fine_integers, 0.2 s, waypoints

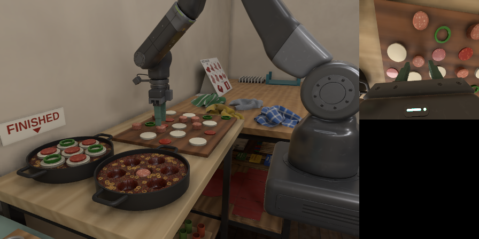R 571 -133 60, 0 0 -100, 21 -98 0, 49. Base. Camera 140 616 320, 41 -87 -29, -91 -42 -1
57136,-13346,5989,-31229,-3389,52,4880,0,0,0

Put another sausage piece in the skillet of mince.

57080,-13148,6013,-31248,-3247,23,4880,2,-1,3
